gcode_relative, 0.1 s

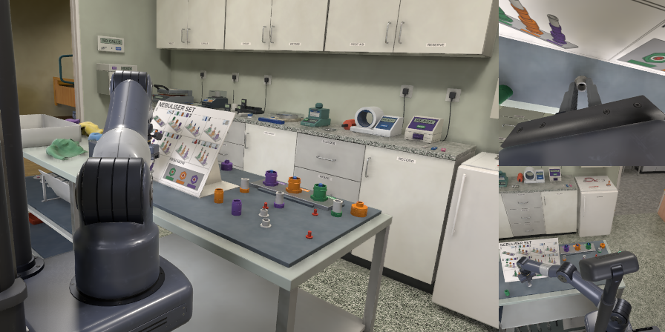R 445 538 33, 0 0 -100, 52 -86 0, 19. Base. Camera -254 -582 421, 72 65 -25, 68 -73 6

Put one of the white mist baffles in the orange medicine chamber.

G91 G1 X-0.8 Y-0.7 Z7.1 A0.0 B0.0 C0.0 S10.0
